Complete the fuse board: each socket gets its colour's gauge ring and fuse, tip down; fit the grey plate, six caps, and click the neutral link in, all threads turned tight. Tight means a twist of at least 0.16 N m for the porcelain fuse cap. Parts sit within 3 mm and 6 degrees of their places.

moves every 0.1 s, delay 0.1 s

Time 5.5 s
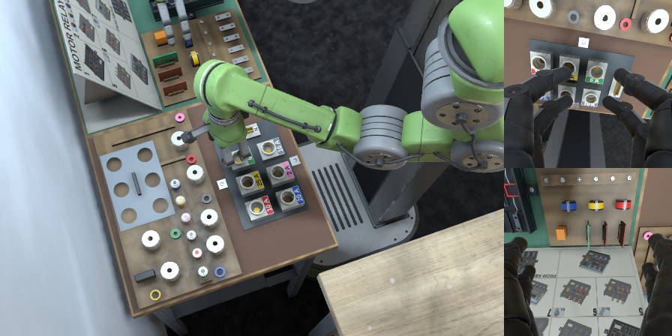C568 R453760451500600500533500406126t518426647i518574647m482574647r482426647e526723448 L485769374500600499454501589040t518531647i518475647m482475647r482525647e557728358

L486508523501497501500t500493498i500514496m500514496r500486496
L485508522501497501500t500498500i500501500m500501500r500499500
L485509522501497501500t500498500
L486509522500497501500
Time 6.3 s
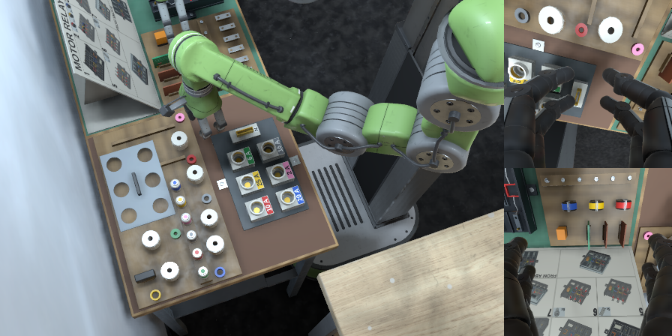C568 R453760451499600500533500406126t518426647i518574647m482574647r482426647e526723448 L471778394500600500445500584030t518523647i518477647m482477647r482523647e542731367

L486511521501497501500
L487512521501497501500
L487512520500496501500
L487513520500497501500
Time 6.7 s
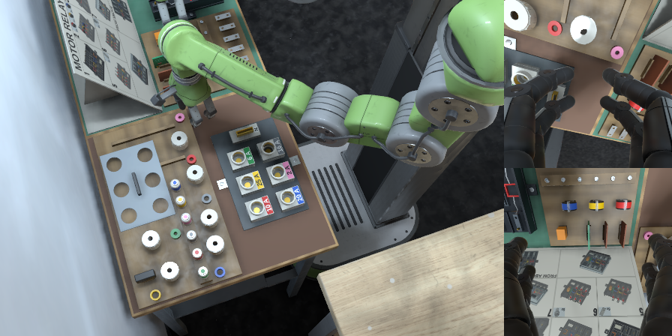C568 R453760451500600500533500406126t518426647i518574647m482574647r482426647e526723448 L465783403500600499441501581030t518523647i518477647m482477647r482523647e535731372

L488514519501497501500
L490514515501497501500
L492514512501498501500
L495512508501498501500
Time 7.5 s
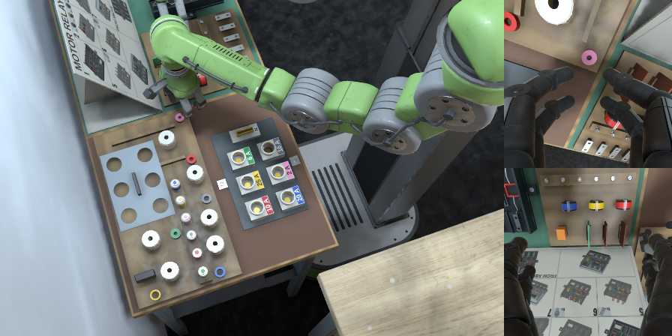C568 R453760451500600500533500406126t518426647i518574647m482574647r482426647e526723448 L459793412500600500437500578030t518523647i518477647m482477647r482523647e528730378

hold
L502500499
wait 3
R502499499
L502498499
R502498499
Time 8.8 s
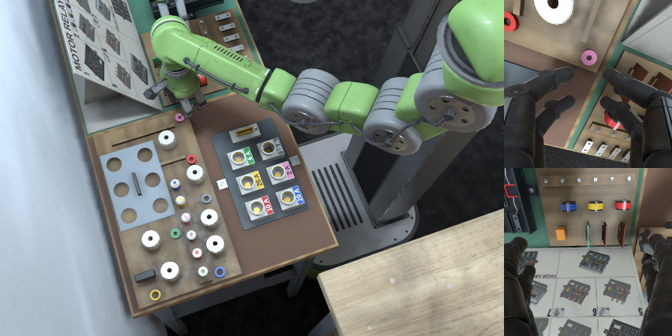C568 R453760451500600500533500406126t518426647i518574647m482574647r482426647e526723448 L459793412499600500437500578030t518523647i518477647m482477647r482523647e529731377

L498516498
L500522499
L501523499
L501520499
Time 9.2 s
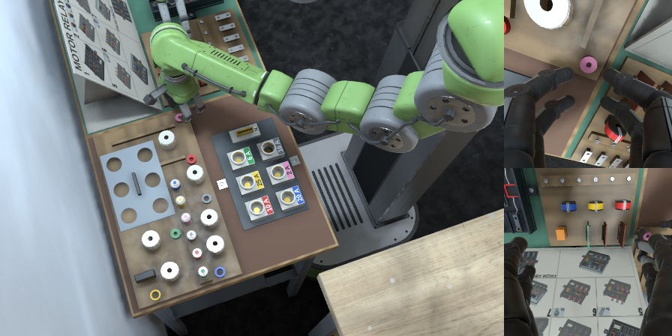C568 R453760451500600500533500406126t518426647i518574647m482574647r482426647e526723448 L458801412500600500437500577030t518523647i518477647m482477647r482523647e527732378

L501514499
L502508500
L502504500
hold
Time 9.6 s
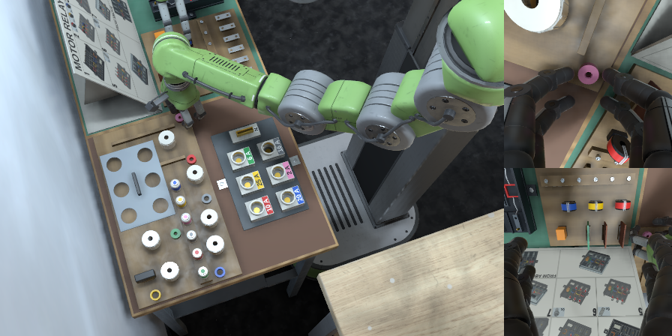C568 R453760451500600500533500406126t518426647i518574647m482574647r482426647e526723448 L458806412500600500437500577030t518523647i518477647m482477647r482523647e527732378

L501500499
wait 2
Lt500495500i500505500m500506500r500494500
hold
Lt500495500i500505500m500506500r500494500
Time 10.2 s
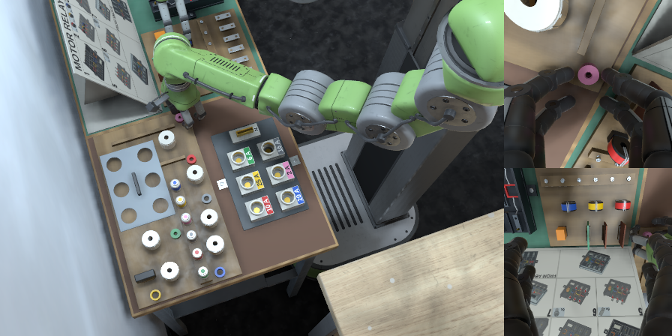C568 R453760451500600500533500406126t518426647i518574647m482574647r482426647e526723448 L458806412500600500437500577024t518519647i518479647m482481647r482519647e527732378

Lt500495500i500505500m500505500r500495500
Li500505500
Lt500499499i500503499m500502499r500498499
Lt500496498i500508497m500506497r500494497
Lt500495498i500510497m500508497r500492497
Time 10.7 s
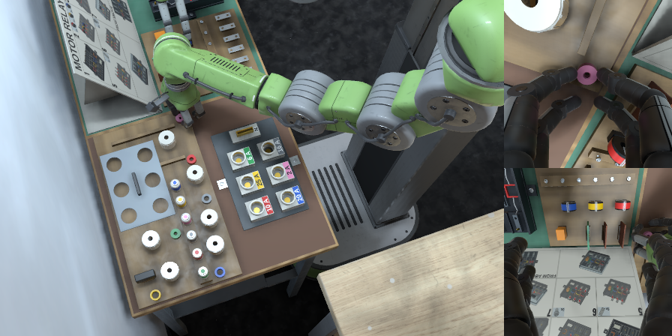C568 R453760451500600500533500406126t518426647i518574647m482574647r482426647e526723448 L458806412500600500437500577020t518517647i518481647m482486646r482514646e527732378

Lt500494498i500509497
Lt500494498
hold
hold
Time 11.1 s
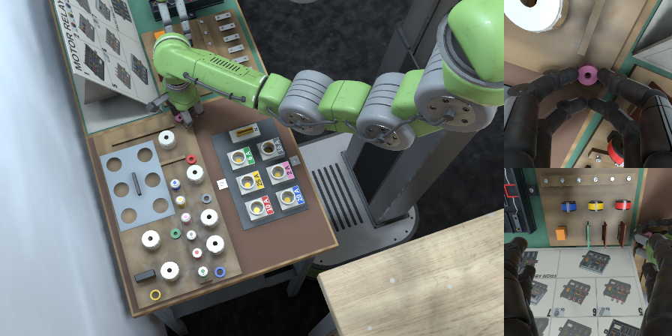C568 R453760451500600500533500406126t518426647i518574647m482574647r482426647e526723448 L458807412500600500437500577018t518516646i518482646m482492644r482508644e527732378

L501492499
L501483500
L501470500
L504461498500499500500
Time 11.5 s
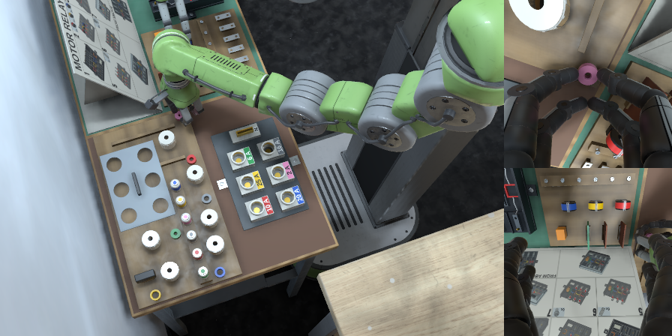C568 R453760451500600500533500406126t518426647i518574647m482574647r482426647e526723448 L458800412499600500437499577018t518516646i518482646m482492644r482508644e528732377

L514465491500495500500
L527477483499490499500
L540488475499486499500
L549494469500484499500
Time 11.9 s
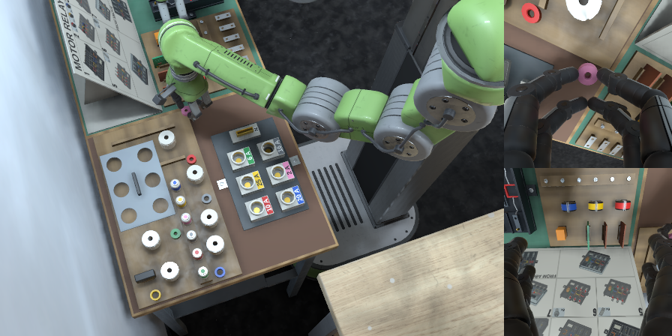C568 R453760451500600500533500406126t518426647i518574647m482574647r482426647e526723448 L468789405499600500427499568018t518516646i518482646m482493644r482508644e538735372

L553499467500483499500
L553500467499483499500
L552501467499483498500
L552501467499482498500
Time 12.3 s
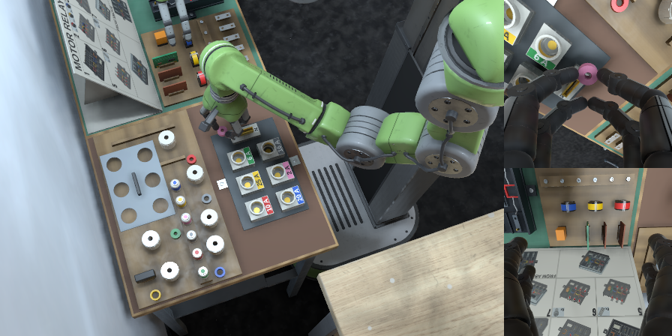C568 R453760451500600500533500406126t518426647i518574647m482574647r482426647e526723448 L490788391499600501413499549018t518516646i518482646m482493644r482508644e560741361

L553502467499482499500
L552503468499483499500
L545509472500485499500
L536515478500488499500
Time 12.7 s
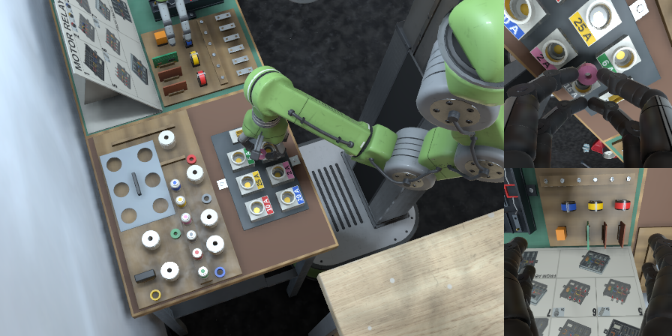C568 R453760451500600500533500406126t518426647i518574647m482574647r482426647e526723448 L510790378499600501403498526018t518516646i518482646m482493644r482508644e582743352

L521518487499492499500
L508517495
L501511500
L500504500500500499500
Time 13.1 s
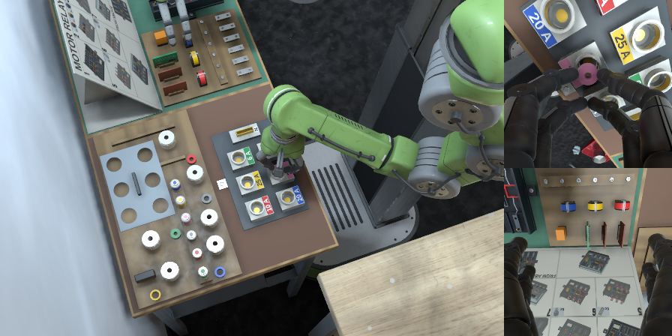C568 R453760451500600500533500406126t518426647i518574647m482574647r482426647e526723448 L516797375499600500402499519018t518516646i518482646m482493644r482508644e588745350

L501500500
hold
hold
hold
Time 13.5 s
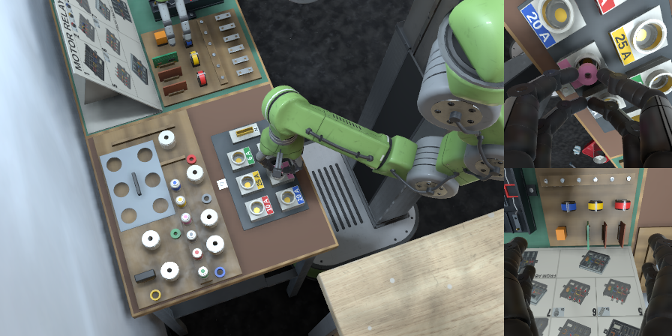C568 R453760451500600500533500406126t518426647i518574647m482574647r482426647e526723448 L516797375500600500402500519018t518516646i518482646m482493644r482508644e588745350

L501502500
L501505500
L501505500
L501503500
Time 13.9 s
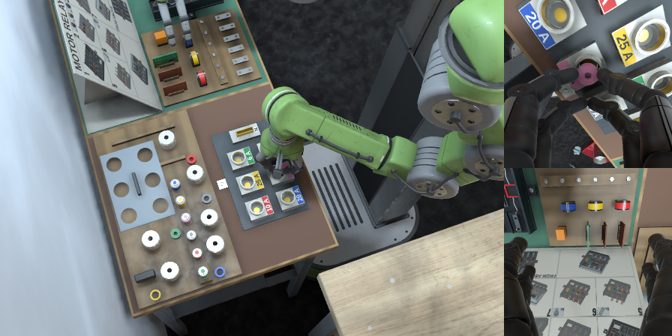C568 R453760451500600500533500406126t518426647i518574647m482574647r482426647e526723448 L516798375500600500402500519018t518516646i518482646m482493644r482508644e588745350

hold
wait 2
Lt500497499i500504499
Lt500499500i500501500
Lt500501500i500499500m500499500r500501500
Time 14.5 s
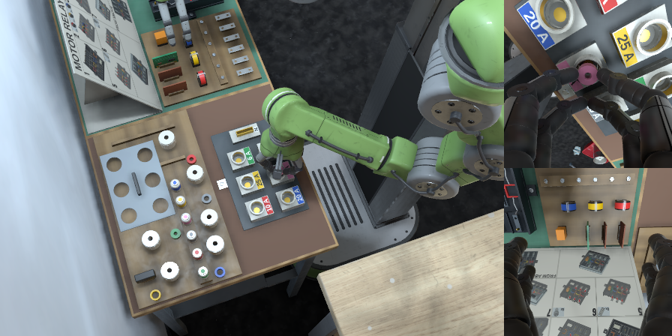C568 R453760451500600500533500406126t518426647i518574647m482574647r482426647e526723448 L516799375500600500402500519019t518517647i518482646m482493644r482508644e588745350

Lt500502500i500498500m500498500r500502500
Lt500503499m500497500r500503500
Lt500503500i500497500m500496500r500504500
Lt500505500i500495500m500489502r500511502
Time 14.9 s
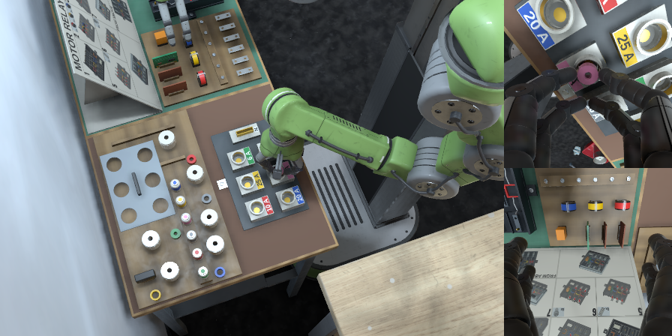C568 R453760451500600500533500406126t518426647i518574647m482574647r482426647e526723448 L516799375500600500402500519023t518519646i518480647m482490644r482510644e588745350

Li500497500m500489502r500511502
Lm500490502r500510502
Lm500494501r500506501
hold
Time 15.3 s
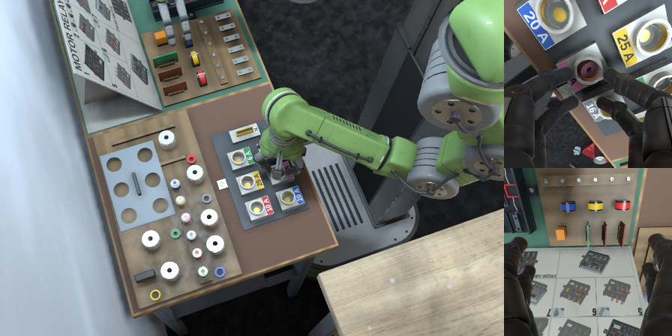C568 R453760451500600500533500406126t518426647i518574647m482574647r482426647e526723448 L516799375500600500402500519031t518524647i518476647m482479646r482521646e588745350

hold
hold
Lm500499500r500501500
hold
L501500500
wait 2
L501497501500489501500
L502495502500476501500
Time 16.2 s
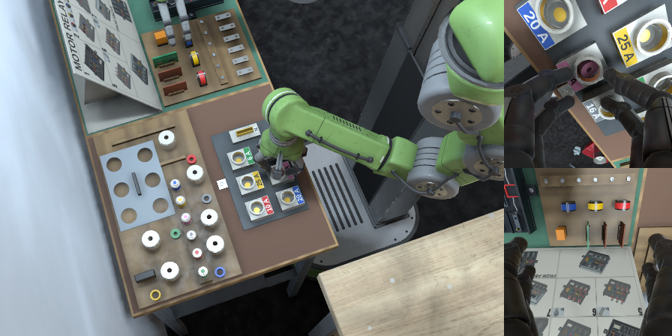C568 R453760451500600500533500406126t518426647i518574647m482574647r482426647e526723448 L516799375500600500401500517031t518524647i518476647m482477646r482523646e588745349

L504496504500463500500
L506499505500455500500
L505502504500459500500
L503504503500470500500
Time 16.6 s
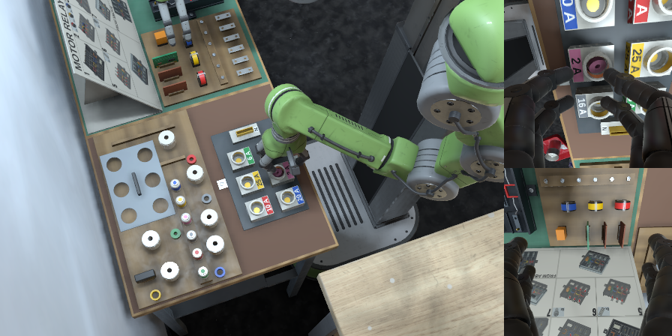C568 R453760451500600500533500406126t518426647i518574647m482574647r482426647e526723448 L517798377499600500407499462031t518524647i518476647m482477646r482523646e589747349

L502502502500484500500
L501500500500494500500
hold
L501500500
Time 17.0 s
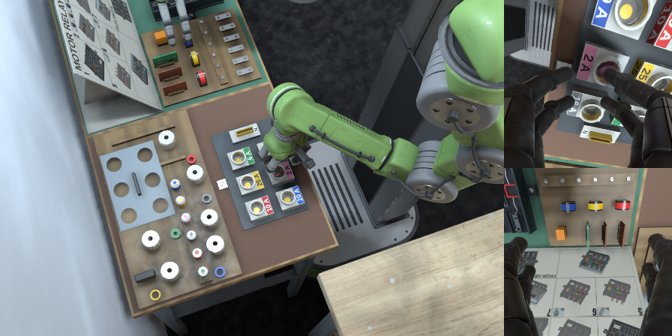C568 R453760451500600500533500406126t518426647i518574647m482574647r482426647e526723448 L517798377499600499418499443031t518524647i518476647m482477646r482523646e588748349

hold
L501502500
L501505500
L501505500
L501503499
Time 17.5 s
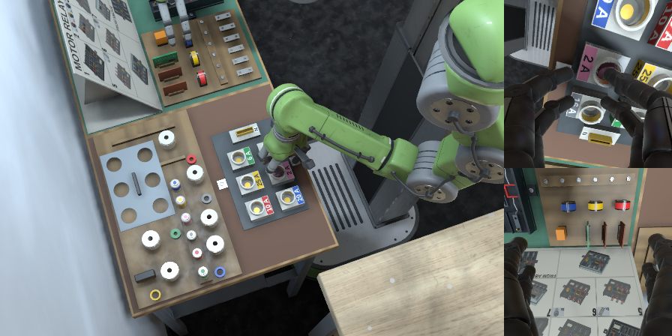C568 R453760451500600500533500406126t518426647i518574647m482574647r482426647e526723448 L518800377500600499417499444031t518524647i518476647m482477646r482523646e589748349

L501502499
L501503500
L502504500
L502505500
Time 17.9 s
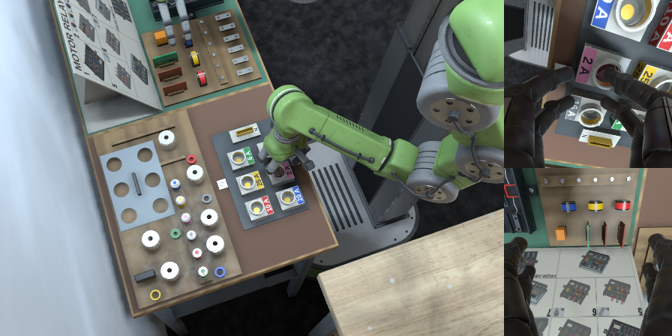C568 R453760451500600500533500406126t518426647i518574647m482574647r482426647e526723448 L517800377499600499417499444030t519523646i518476647m482477646r482523646e589748349

L502506499
L502507499
L502508499t499502502
L503508500
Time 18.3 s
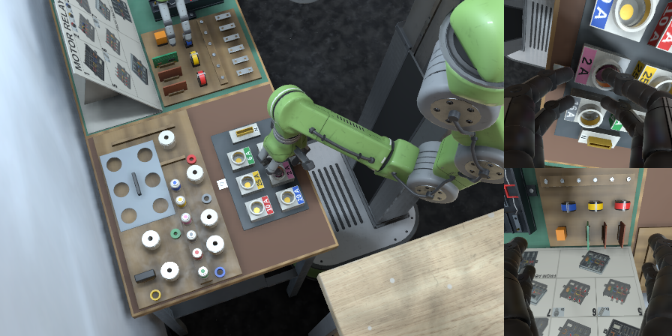C568 R453760451499600500533500406126t518426647i518574647m482574647r482426647e526723448 L517801377498600498417498444029t519521645i518476647m482477646r482523646e589748348

Lt499504503
L501500500501500500500
L501500500501500499500t499505503
hold
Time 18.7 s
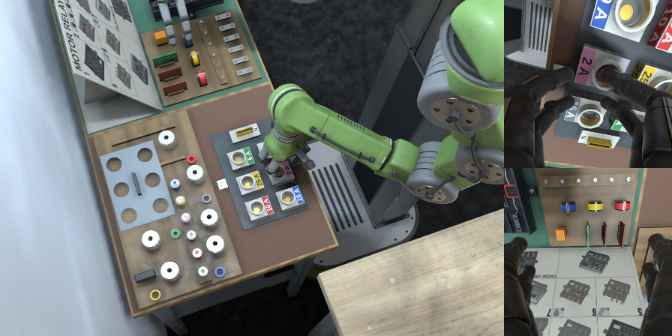C568 R453760451499600500533500406126t518426647i518574647m482574647r482426647e526723448 L517800377498600497418497444031t518523647i518476647m482477646r482523646e589748348

hold
hold
hold
L500496499503500498500
L497491497504500498500
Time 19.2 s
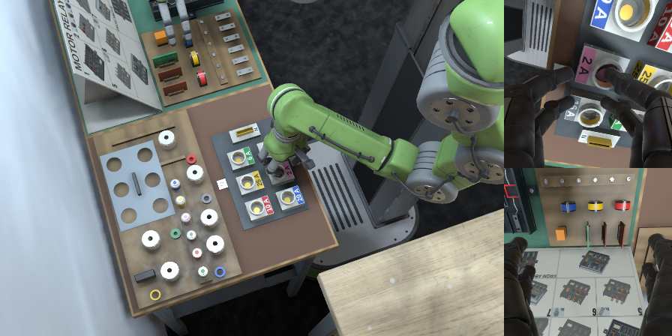C568 R453760451499600500533500406126t518426647i518574647m482574647r482426647e526723448 L517800377499600498417498444032t518524648i518476647m482477646r482523646e588748349

L490492494503500499500t500500499
L486496492t501498499
L490499495
L497500498
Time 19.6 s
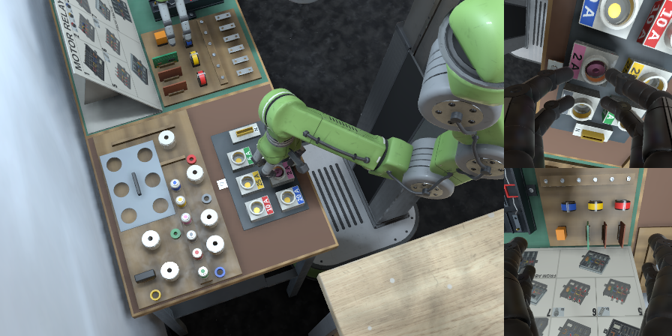C568 R453760451500600500533500406126t518426647i518574647m482574647r482426647e526723448 L513798374501600502418502443032t518525647i518476647m482477646r482523646e585748351

Lt500499499
hold
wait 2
L508499503
L514500507500501500500
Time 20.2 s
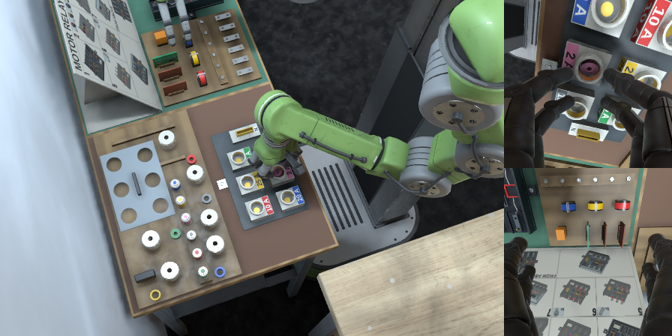C568 R453760451500600500533500406126t518426647i518574647m482574647r482426647e526723448 L513798374501600502418502443031t519524646i518476647m482477646r482523646e586748351

L514502507
L510504505
L506503502
hold
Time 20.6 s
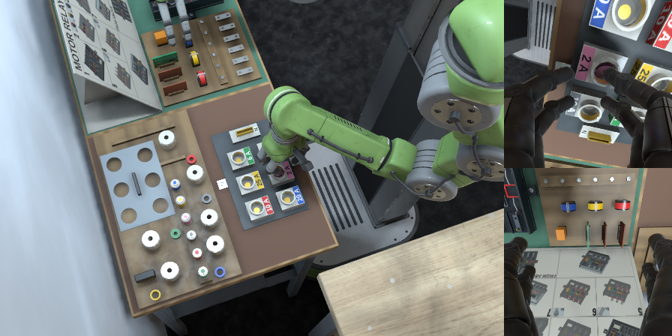C568 R453760451500600500533500406126t518426647i518574647m482574647r482426647e526723448 L518799377501600502417502444031t519524646i518476647m482477646r482523646e589748349

L501500500
hold
hold
L501502500
L501504500
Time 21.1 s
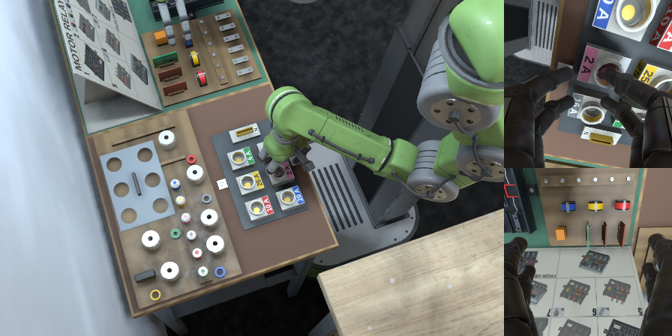C568 R453760451500600500533500406126t518426647i518574647m482574647r482426647e526723448 L518799377501600502417502444031t519524646i518476647m482477646r482523646e589748349

L501504500
L501503500
L501504500
L501505500t500501501
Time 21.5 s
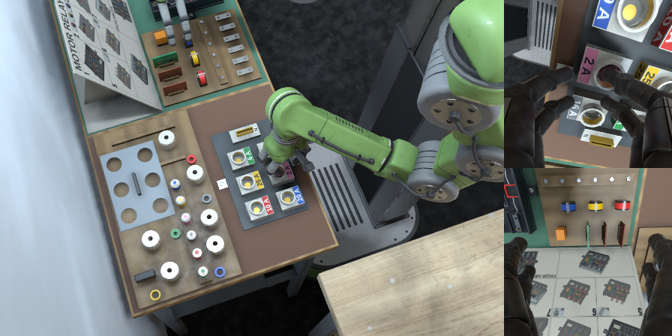C568 R453760451500600500533500406126t518426647i518574647m482574647r482426647e526723448 L518800377501600501417501444030t519523646i518476647m482477646r482523646e589748349

L502506500
L502507500
L503509500t499502502
L503510500
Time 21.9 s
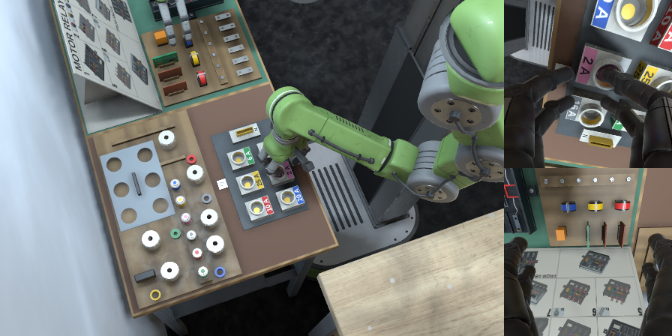C568 R453760451499600500533500406126t518426647i518574647m482574647r482426647e526723448 L517801377500600500417500444029t519522645i518476647m482477646r482523646e589748349

L503511500t498503503
L504512500t498504503
L504514500
Lt498506504
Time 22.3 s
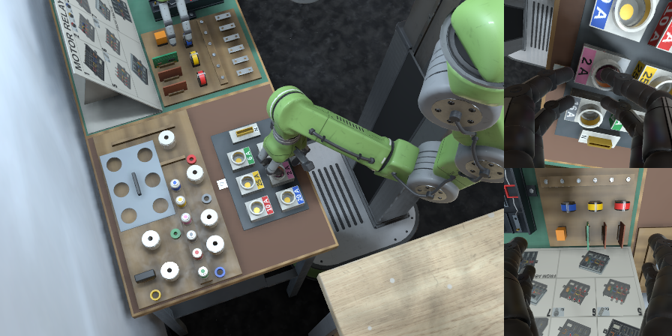C568 R454760451499600500533500406126t518426647i518574647m482574647r482426647e526723448 L517801377499600499417498444028t519520645i518476647m482477646r482523646e589748349

L500500500500500500500t498507504
Lt498508505
hold
L500501500t501500500
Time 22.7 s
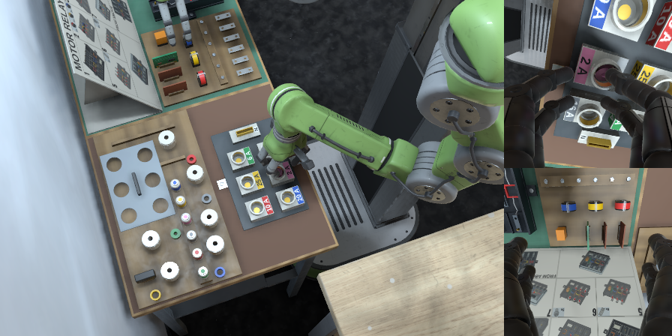C568 R453760451500600500533500406126t518426647i518574647m482574647r482426647e526723448 L517800377498600498417497444033t517526649i518476647m482477646r482523646e588748349

Lt501500499
hold
Lt500496499i500501500
L502497499501501500500t500492499i500505500m500504500r500496500
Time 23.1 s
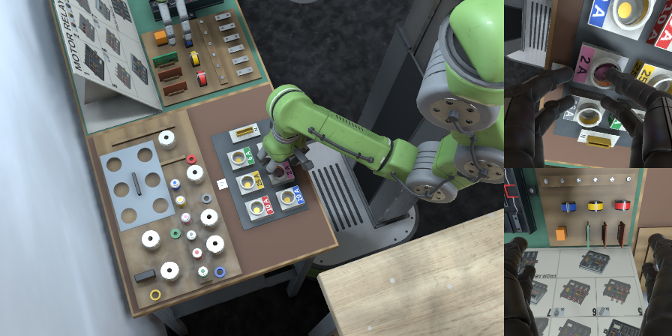C568 R453760451500600500533500406126t518426647i518574647m482574647r482426647e526723448 L517801377498600499417498444033t518525648i518477647m482477646r482523646e588748349

L502491499501504500500
L503490497501516499500t500493499i500505500m500504500r500496500
L504493495501534499500i500504500m500504500r500496500
L505497493502546498500t500496499i500504499m500503499r500497499
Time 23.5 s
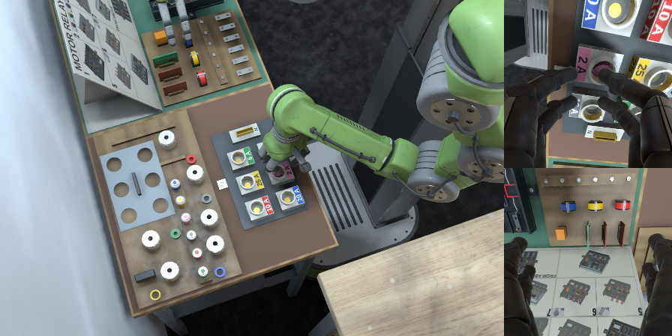C568 R453760451500600500533500406126t518426647i518574647m482574647r482426647e526723448 L518797376499600500406499467019t518517647i518482647m482481646r482519646e589747349

L505499492502549498500t500494498i500508497m500508498r500492498
L505500492502549497500t500499500i500501500m500501500r500499500
L505500493501549497500t500502501i500498501m500500501r500500501
L505500492500550497500
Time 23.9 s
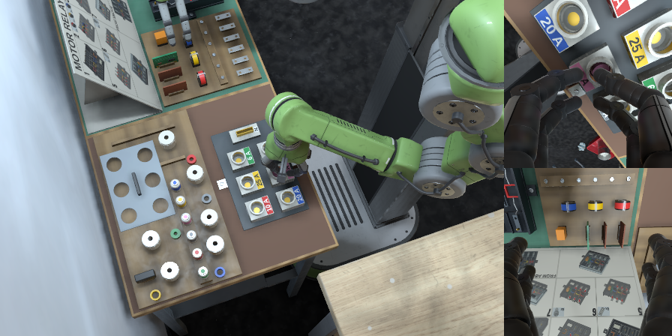C568 R453760451500600500533500406126t518426647i518574647m482574647r482426647e526723448 L520797372505600502408504538013t518514646i518485646m482485646r482515646e590744350

L505500492500550497500
L505502493500538497500
L505505494500520499500
L504506496500508500500
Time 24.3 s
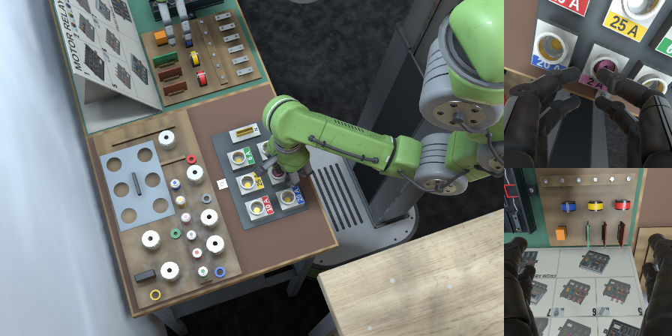C568 R453760451500600500533500406126t518426647i518574647m482574647r482426647e526723448 L521798369508600498441506580016t518516647i518483647m482484646r482516646e590741350

L502503498
hold
hold
L500501501
L500502501
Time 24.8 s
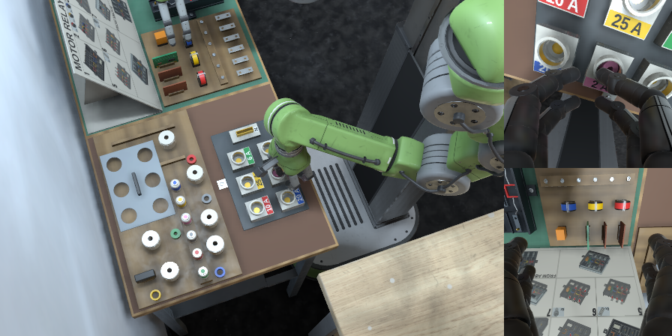C568 R453760451500600500533500406126t518426647i518574647m482574647r482426647e526723448 L522799369508600498442506581016t518516647i518483647m482484646r482516646e591742350

L500503501
L500503501
L501504500
L501505500
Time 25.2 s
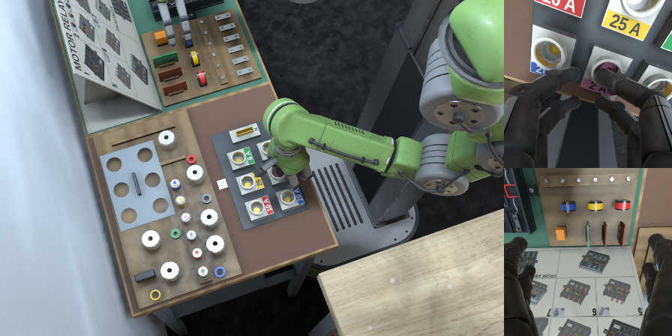C568 R453760451500600500533500406126t518426647i518574647m482574647r482426647e526723448 L521800369508600498442506581016t518515646i518483647m482484646r482516646e590742350

L501505499t501502500
Lt501503501
Lt501504501
L502504498t501505502
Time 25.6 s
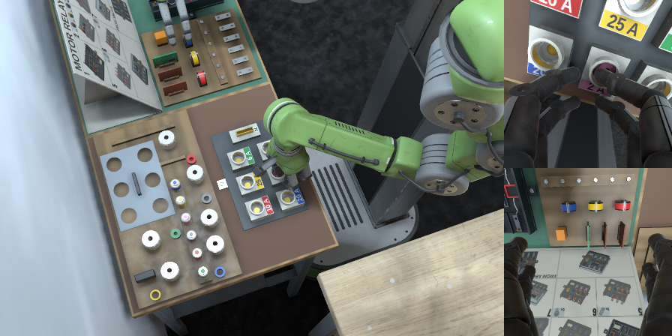C568 R453760451499600500533500406126t518426647i518574647m482574647r482426647e526723448 L521801370507600498442506581014t518514645i518483647m482484646r482516646e591742350

hold
L503503497
L504503497t500503502
L504504497
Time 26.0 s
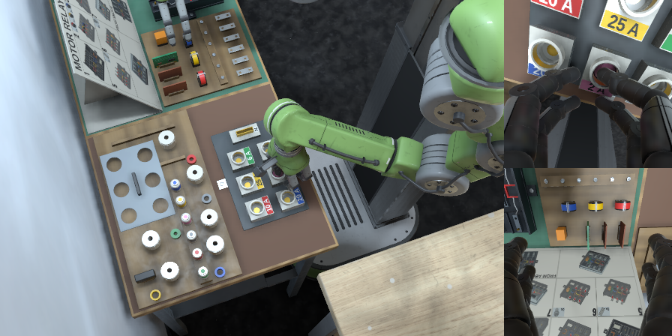C568 R453760451500600500533500406126t518426647i518574647m482574647r482426647e526723448 L521801369507600498442505581018t519518646i518483647m482484646r482516646e591742350

L504507497
L504508497t500500501
L504510497t500499501
hold
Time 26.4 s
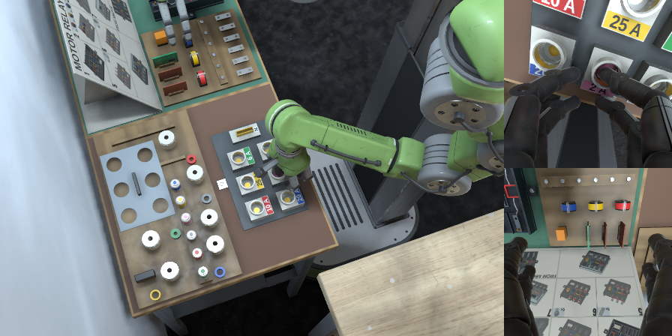C568 R453760451499600500533500406126t518426647i518574647m482574647r482426647e526723448 L521801369506600499442505582019t519519647i518483647m482484646r482516646e592742350

Lt500499501
Lt500499501
Lt500499501
L505510496t500498501
L506511496
L507513495
